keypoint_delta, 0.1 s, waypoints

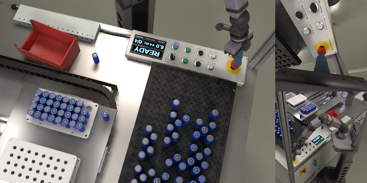R 438 1203 555, 25 94 -23, 69 0 72, 0. Camera 2141, 0 94 33, 100 0 0

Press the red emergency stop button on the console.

R502508499494500499500500505
